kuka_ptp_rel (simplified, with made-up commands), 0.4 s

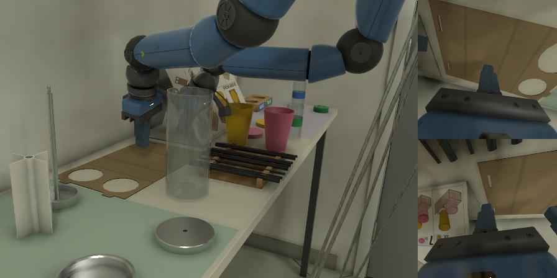R joints -13 6 83 -15 -64 15, 565 -158 59, 47 -13 -87, 1 99 -14, 0. L joints -22 30 50 7 -70 21, 596 -21 54, 14 -18 -97, 1 98 -18, 0. Torso joints 789. Base. Camera 30 747 362, 43 -85 -30, -89 -46 4

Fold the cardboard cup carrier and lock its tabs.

R: PTP_REL {A1 0.12, A2 -0.01, A3 0.06, A4 0.08, A5 -0.01, A6 -0.14}
L: PTP_REL {A1 -0.45, A2 1.00, A3 -2.74, A4 0.09, A5 1.72, A6 -0.27}
L: GRIP(0.1)
